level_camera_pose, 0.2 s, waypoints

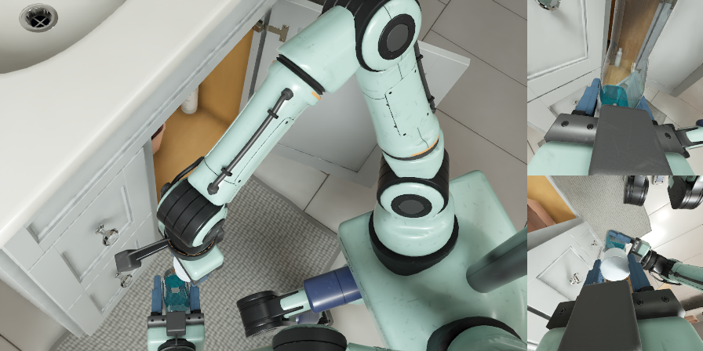R 0 825 231, 0 100 0, 58 0 -81, 46. L -23 997 239, -8 29 95, 100 0 8, 54. Camera 1500, 13 90 42, 99 -14 0
R500706308500600500558500419046 L494749310492529595600500508054

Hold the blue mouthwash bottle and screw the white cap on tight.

R497708306500600500558500418043 L494749310492529595600500508048
